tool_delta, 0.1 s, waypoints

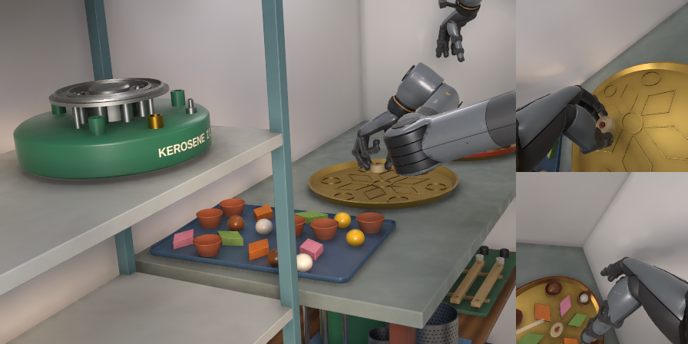R 518 320 2094, 0 100 -1, -19 2 98, 96, tips 17 -13 122, 29 106 123, 6 107 125, -18 107 121. L 247 499 1686, 0 100 -1, 91 0 -41, 29, tips 17 -24 123, 26 -69 125, 6 -69 125, -13 -41 60. Base. Camera 568, -2 29 96, 100 7 0

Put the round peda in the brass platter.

R500500499 L543494516500501520486t500495499i500503499m500500499r500500500 B500500500
